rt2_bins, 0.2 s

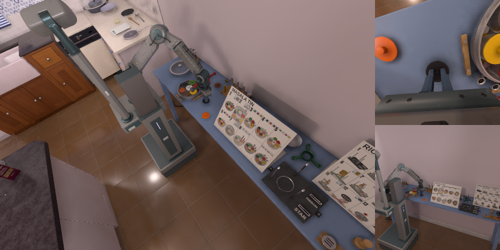R -267 -397 31, 0 0 -100, 98 -18 0, 14. Base. Camera -1002 56 993, 54 -19 -82, -55 -82 -18

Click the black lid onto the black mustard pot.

0 144 129 146 128 128 128 240 128 128 128
